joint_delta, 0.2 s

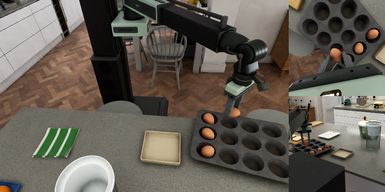R joints 53 361 0 -90 -8, 578 -706 1021, 0 0 -100, -71 -71 -1, 42. Torso joints 777. Camera 347 -1276 1571, -16 74 -65, 99 16 -7

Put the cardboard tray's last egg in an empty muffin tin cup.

R500500500500500497 T491
